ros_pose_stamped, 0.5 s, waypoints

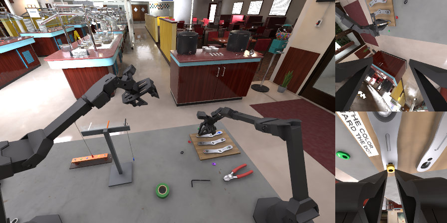R 544 -255 42, 2 54 -84, -100 4 0, 13. L 462 30 360, 49 -56 -67, 16 81 -56, 66. Camera -73 -6 684, 80 -6 -59, -7 -100 0
right_pose: {position: {x: 0.5437, y: -0.2553, z: 0.0419}, orientation: {x: -0.664, y: 0.693, z: 0.195, w: 0.201}}
right_gripper: {position: 0.0130}
left_pose: {position: {x: 0.4621, y: 0.0297, z: 0.3601}, orientation: {x: -0.002, y: 0.915, z: -0.305, w: 0.265}}
left_gripper: {position: 0.0660}

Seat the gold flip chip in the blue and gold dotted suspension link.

right_pose: {position: {x: 0.5435, y: -0.2558, z: 0.0390}, orientation: {x: -0.664, y: 0.695, z: 0.195, w: 0.198}}
right_gripper: {position: 0.0030}
left_pose: {position: {x: 0.4620, y: 0.0297, z: 0.3602}, orientation: {x: -0.002, y: 0.915, z: -0.305, w: 0.265}}
